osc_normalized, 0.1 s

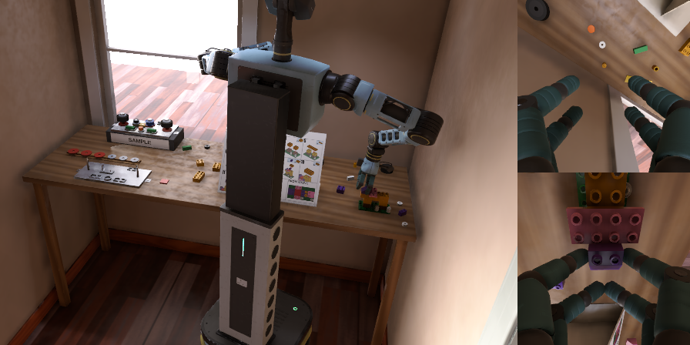R 291 -292 889, -8 12 -99, -95 -32 4, 29, tips 19 -21 130, 19 25 131, -19 8 126, -19 -7 126. L 449 200 1123, 0 0 -100, -79 61 0, 47, tips 19 31 131, 19 -32 131, -19 -31 131, -19 31 131. Base. Camera -1383 -671 1904, 77 39 -50, 48 -88 5

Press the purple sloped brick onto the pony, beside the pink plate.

[-0.002, 0.001, 0.015, 0.003, 0.002, 0.000, 0.14, 0.001, -0.036, 0.003, 0.000, 0.028, 0.001, 0.000, 0.051, 0.013, 0.000, -0.053, 0.013, 0.000, 0.000, 0.000, 0.000, 0.000, 0.000, 0.15, 0.000, 0.000, 0.000, 0.000, 0.000, 0.000, 0.000, 0.000, 0.000, 0.000, 0.000, 0.000, 0.000, 0.000, 0.000]
